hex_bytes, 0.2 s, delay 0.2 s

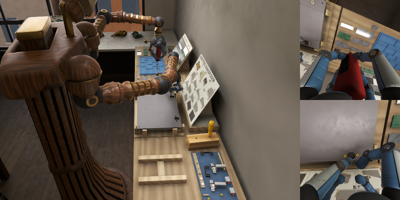R 159 972 1522, -1 100 0, 71 1 70, 15, tips 0 0 179, 34 0 132, 0 34 132, -34 0 132. L 60 815 1818, -1 100 -1, -93 -1 38, 35, tips 0 29 177, 30 -3 177, 2 -26 177, -26 -2 176. Base. Camera 1097, 0 57 82, 100 1 0

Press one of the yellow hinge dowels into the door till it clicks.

80080781E7ED80A7EEED3800800800800800800800800800800800800800800800800800800E50800800800800800800800800800800800800800800800
